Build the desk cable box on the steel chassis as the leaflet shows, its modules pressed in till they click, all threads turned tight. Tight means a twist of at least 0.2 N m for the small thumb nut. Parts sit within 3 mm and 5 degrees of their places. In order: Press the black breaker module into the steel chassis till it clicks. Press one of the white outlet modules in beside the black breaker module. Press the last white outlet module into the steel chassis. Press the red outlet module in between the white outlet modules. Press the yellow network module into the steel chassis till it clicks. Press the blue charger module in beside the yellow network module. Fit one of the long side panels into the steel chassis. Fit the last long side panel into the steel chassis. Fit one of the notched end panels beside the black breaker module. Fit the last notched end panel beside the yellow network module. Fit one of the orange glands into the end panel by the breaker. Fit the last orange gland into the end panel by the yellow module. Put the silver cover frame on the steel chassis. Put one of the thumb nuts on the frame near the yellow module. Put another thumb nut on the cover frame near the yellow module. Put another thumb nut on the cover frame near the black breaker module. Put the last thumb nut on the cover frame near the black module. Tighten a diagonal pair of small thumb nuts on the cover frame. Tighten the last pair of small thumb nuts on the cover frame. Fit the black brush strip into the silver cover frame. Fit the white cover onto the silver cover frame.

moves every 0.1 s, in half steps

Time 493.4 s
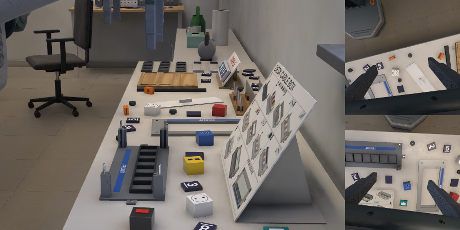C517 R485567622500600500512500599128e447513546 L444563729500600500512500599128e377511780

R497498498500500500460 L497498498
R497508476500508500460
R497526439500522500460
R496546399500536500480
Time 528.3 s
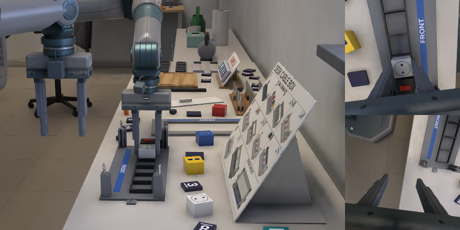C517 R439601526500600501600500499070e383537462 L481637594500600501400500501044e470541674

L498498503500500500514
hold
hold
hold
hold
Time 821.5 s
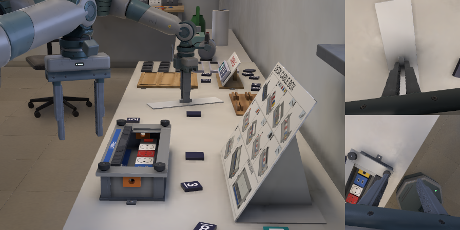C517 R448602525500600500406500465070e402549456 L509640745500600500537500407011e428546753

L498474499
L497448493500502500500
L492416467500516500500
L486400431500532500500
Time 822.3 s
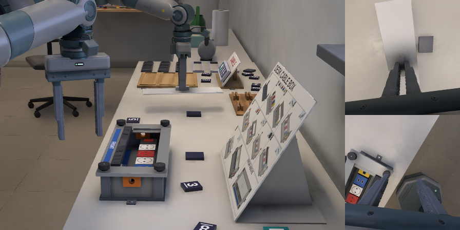C517 R448602525500600500406500465070e402549456 L505623721501600501506501400011e427536752

L467478326499556502500e543474454
L465478325499556502500
L465478325499556502500
L468478325499554502500
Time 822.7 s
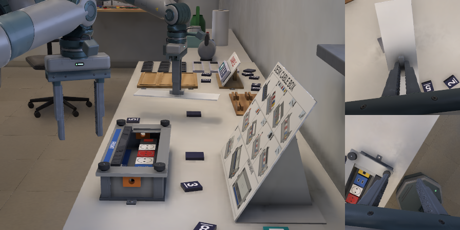C517 R448602525500600500406500465070e402549456 L501620697500600501479501402011e434532745

L468480325499554502500e563478419
L468480325500554500500e564478410
L468480325498554499500e564478403
L468480325498554499500e563484398
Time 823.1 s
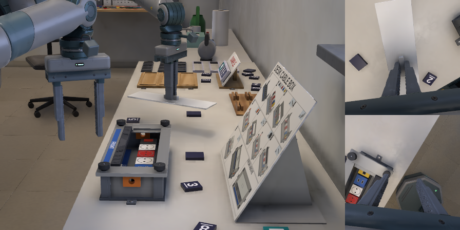C517 R448602525500600500406500465070e402549456 L496618669500600501451501413011e444528732

L467480326497556500500e562486389
L467480326499556502500e560490381
L467480326499556502500e556490373
L467480326499554502500e551490367
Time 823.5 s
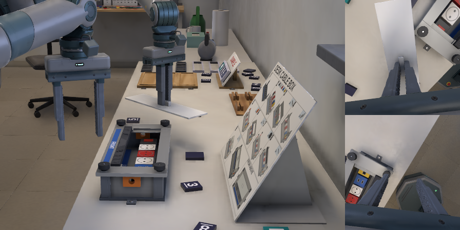C517 R448602525500600500406500465070e402549456 L491614638500600501425501434011e453525714

L467480326498554499500
L467480326498554499500
L467478326498554499500
L468478327497554500500
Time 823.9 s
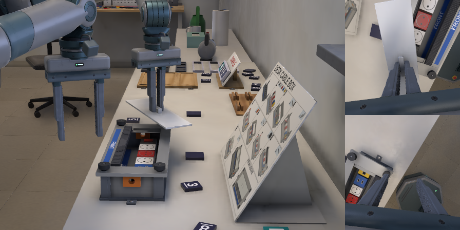C517 R448602525500600500406500465070e402549456 L486612610500600501409500459011e460524691

L468478327497554500500
L469484330498554499500
L468510345498554499500
L472536367498550499500e501538371
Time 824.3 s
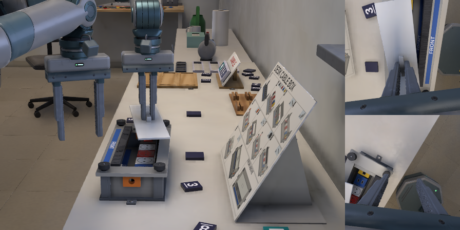C517 R448602525500600500406500465070e402549456 L481611584500600501401500488011e462527667

L481556410498536499500
L489558453498522499500
L496546485498510499500
L498530499
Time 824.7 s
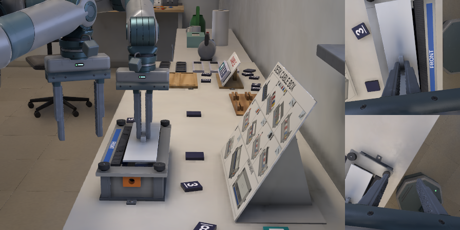C517 R448602525500600500406500465070e402549456 L479620575500600500400500501012e462532656

hold
hold
hold
hold
hold
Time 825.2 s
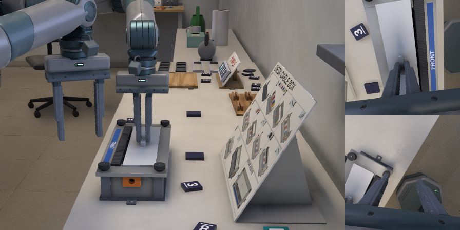C517 R448602525500600500406500465070e402549456 L479621575500600500400500501011e462534656

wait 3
L498498503
L498498506
hold
hold
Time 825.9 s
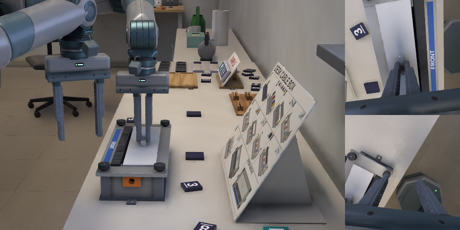C517 R448602525500600500406500465070e402549456 L479621575500600500400500501011e462534657

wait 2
L498504503500502500500
L495510504
L495516504
L498518503
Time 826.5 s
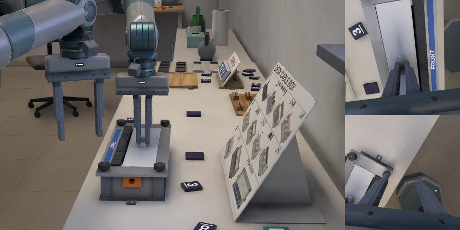C517 R448602525500600500406500465070e402549456 L479622575500600500400500502012e463535657

L498514503
hold
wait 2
L496506502
L495502504
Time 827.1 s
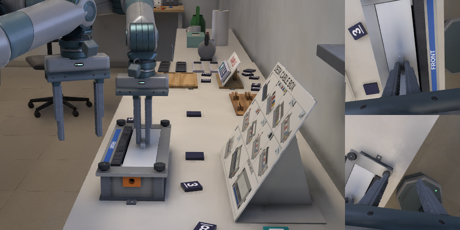C517 R448602525500600500406500465070e402549456 L479623575500600500400500502011e463535657

L493500503
L492500504
L490500503
hold
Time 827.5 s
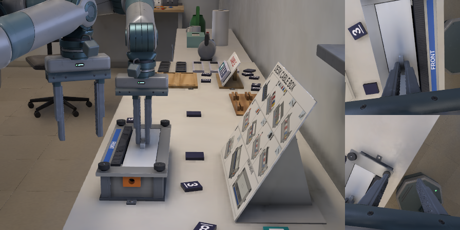C517 R449602525500600500406500465070e402549456 L479623575500600500400500502011e463535657

L490504503
L490506503
L493510503
L495512504
hold
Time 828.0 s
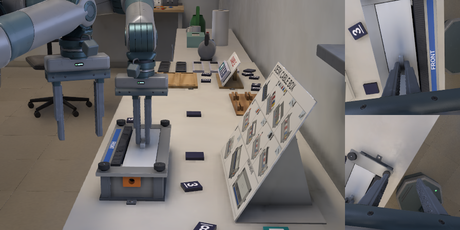C517 R448602525500600500406500465070e402549456 L479623575501600500400501502011e463535657

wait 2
L498506503
L498502503
L500500503
L503500502
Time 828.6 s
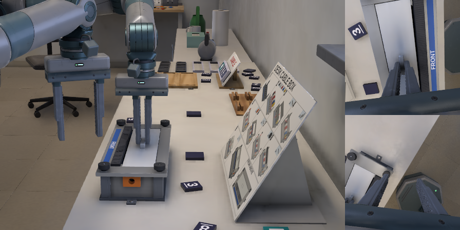C517 R448602525500600500406500465070e402549456 L479623575500600500400500502012e463535657

L505500503
L506500502
L505502503
L503506502
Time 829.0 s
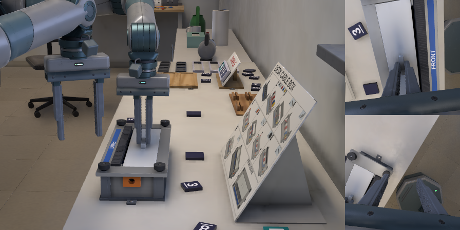C517 R448602525500600500406500465070e402549456 L479623575499600500400499502011e463535657

L500510503
L498512503
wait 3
L496506502
L496502502
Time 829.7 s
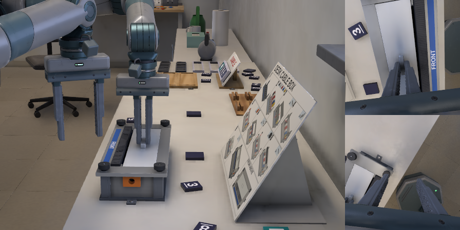C517 R448602525500600500406500465070e402549456 L479623575500600500400500502011e463535657

L496500499
L497500498
L495500497
L496500495
L497502498
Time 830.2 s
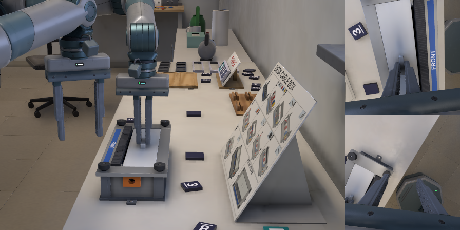C517 R448602525500600500406500465070e402549456 L479623575500600500400500502011e463535656

L497506498
L496508499
L496512502
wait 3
L496506502
L497502505
L495500507
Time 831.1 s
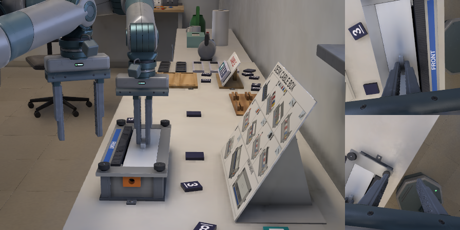C517 R448602525500600500406500465070e402549456 L479623575500600500400500502011e463535656

L496500509
L496500512
hold
L497502510
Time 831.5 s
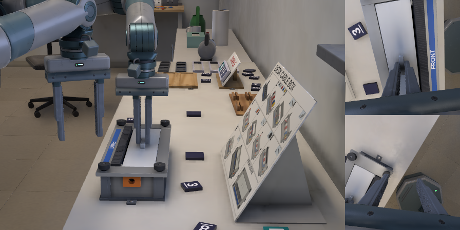C517 R448602525500600500406500465070e402549456 L479623576500600500400500502012e463535657

L499506509
L498508506
L498512503
hold
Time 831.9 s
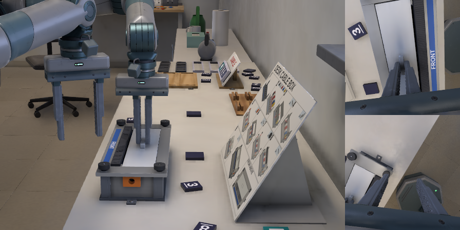C517 R448602525500600500406500465070e402549456 L479623576500600500400500502011e463535657

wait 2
L498504503
L498498503
L498490503
L498484503
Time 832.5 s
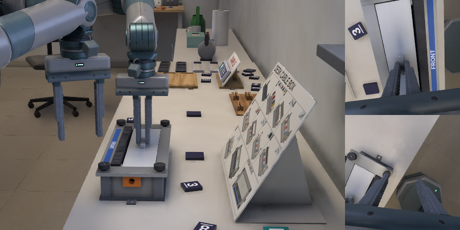C517 R449602525500600500406500465070e402549456 L479623576500600500400500502011e463535657

L498482503
hold
hold
hold
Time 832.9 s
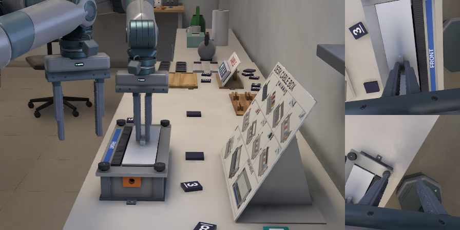C517 R448602525500600500406500465070e402549456 L479621576500600500400500502011e462534657

hold
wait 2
L498504499496500499500
L498512499493500500500
L498520499493500500500
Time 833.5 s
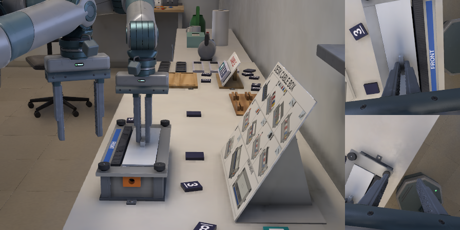C517 R448602525500600500406500465070e402549456 L479622575500600498400500502011e463535658

L497520500
hold
L497512500
L497512500497500500500
hold
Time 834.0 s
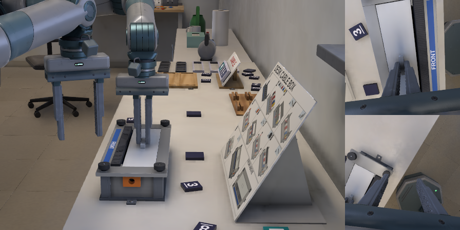C517 R448602525500600500406500465070e402549456 L479623576500600498400500502012e463536659

hold
L496506499
L494502501
L493502500
L490502500
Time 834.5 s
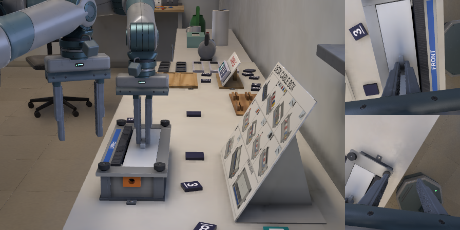C517 R449602525500600500406500465070e402549456 L479623576500600497400500502011e463536659

hold
L490502500
L490504500
L492506501
L493510500
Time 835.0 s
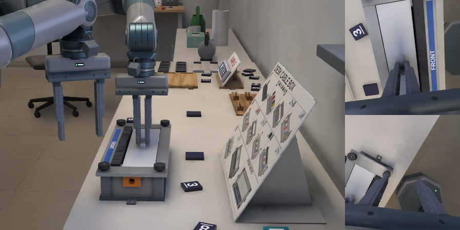C517 R449602525500600500406500465070e402549456 L479623575501600497400501502011e463535659

L494512501
hold
hold
hold
L497508500
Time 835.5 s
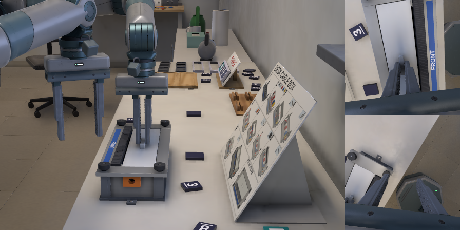C517 R448602525500600500406500465070e402549456 L479623575501600497400501502011e463536659

L499502502
L502502501
L504502501
hold
L504502501
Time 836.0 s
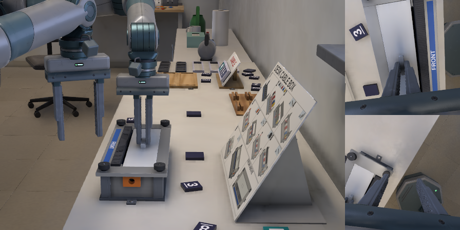C517 R448602525500600500406500465070e402549456 L479623575500600497400500502012e463536659

L504504501
L503506502
L502510501
L499512502
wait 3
L498506503
L497502505
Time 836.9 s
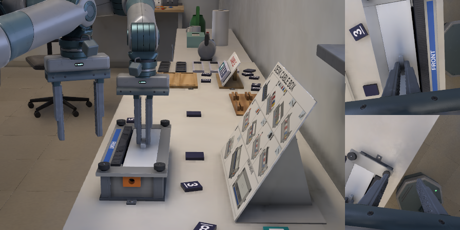C517 R448602525500600500406500465070e402549456 L479623575500600497400500502011e463536659

hold
L495502507
L496502509
hold
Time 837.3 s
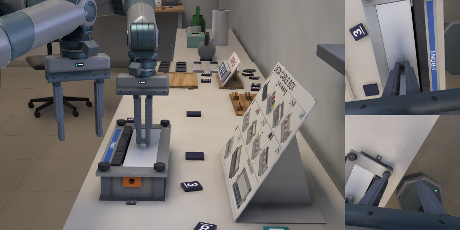C517 R448602525500600500406500465070e402549456 L479623575500600497400500502012e463536660

L497504508
L498506506
L497510505
L498512503
hold
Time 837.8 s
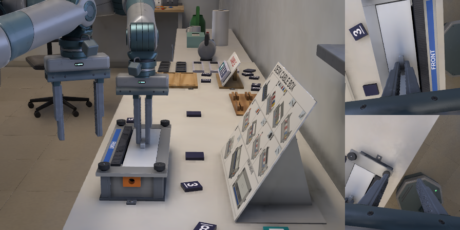C517 R448602525500600500406500465070e402549456 L479623576500600496400500502011e463536660

hold
L498512503
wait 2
L497506500
L497502500
L497502498
L496502495
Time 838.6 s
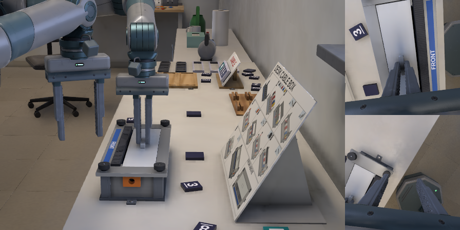C517 R448602525500600500406500465070e402549456 L479623576500600496400500502011e463536660

L497502493
L497502493
L497504493
L496506495
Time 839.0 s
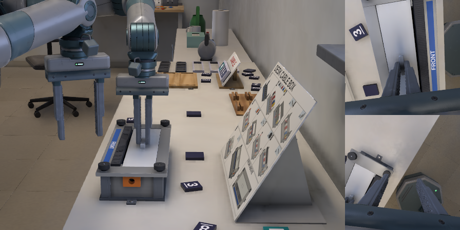C517 R448602525500600500406500465070e402549456 L479623575500600497400500502011e463536659

L497510498
L497512500
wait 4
L497506500
L497498500
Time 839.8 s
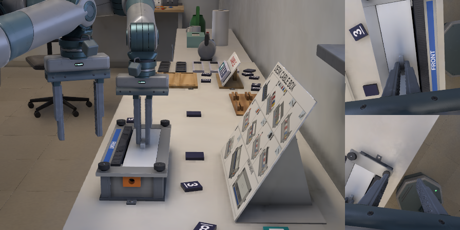C517 R448602525500600500406500465070e402549456 L479623575500600497400500502011e463536659

L496490502
L496484502
Le498488496
hold
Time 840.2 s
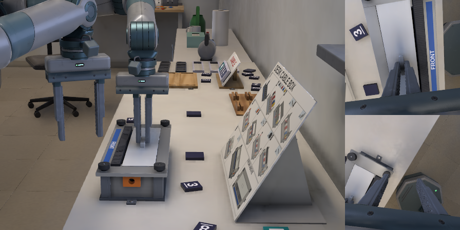C517 R449602525500600500406500465070e402549456 L479622575500600497400500502011e463535659

hold
L499496502
hold
hold
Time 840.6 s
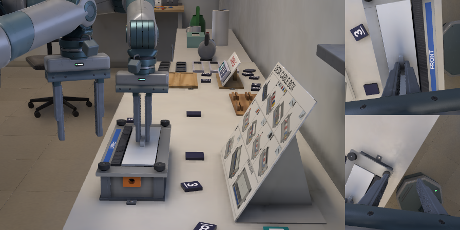C517 R448602525500600500406500465070e402549456 L479621575500600497400500502011e463534659

hold
L498502503497498500500
L498510503496498499500
L500518503
L499518502496500499500
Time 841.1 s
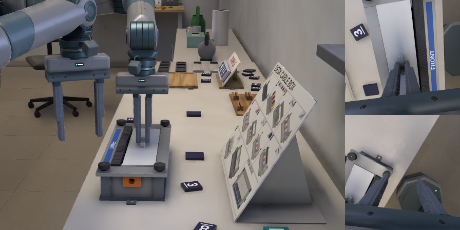C517 R448602525500600500406500465070e402549456 L479622575500600495400500502012e463535660

L499514502
hold
hold
hold
